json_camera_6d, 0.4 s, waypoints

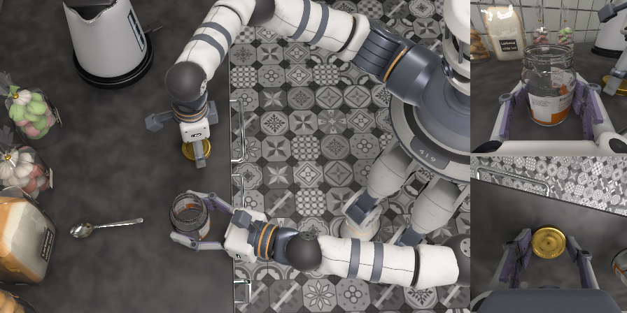R -79 -20 1145, 2 46 89, 24 86 -45, 59. L -88 116 1048, -91 -21 36, 36 -83 42, 69. Camera 1024, -2 -46 -89
{"right": {"position": [-0.079, -0.020, 1.145], "rotation": [0.971, -0.219, 0.094, 0.238, 0.861, -0.449], "gripper": 0.059}, "left": {"position": [-0.088, 0.116, 1.048], "rotation": [-0.208, -0.511, -0.834, 0.359, -0.833, 0.421], "gripper": 0.069}}

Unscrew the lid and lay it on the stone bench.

{"right": {"position": [-0.079, -0.020, 1.145], "rotation": [0.971, -0.218, 0.095, 0.238, 0.862, -0.448], "gripper": 0.083}, "left": {"position": [-0.089, 0.116, 1.049], "rotation": [-0.207, -0.515, -0.832, 0.363, -0.830, 0.424], "gripper": 0.105}}
